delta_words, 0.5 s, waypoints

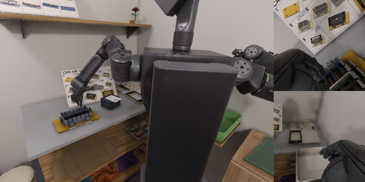R 446 219 757, -52 85 -7, -11 2 99, 81, tips 13 -10 103, 18 89 104, 3 90 105, -11 90 102, -24 88 86. L -363 466 814, 2 100 -3, 62 -3 -79, 11, tips 13 -27 105, 20 -51 106, 5 -51 105, -8 -34 55, -18 -34 49. Base. Camera 578, 1 40 92, 100 -4 0

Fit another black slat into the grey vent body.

R right 1 tipaway 0t500500500i500500500r500500500 L right 55 up 29 away 40 tipaway 7 cw 19 tipleft 8 open 1t500500500i500499500m500500500r500500500l500500500 B500500500
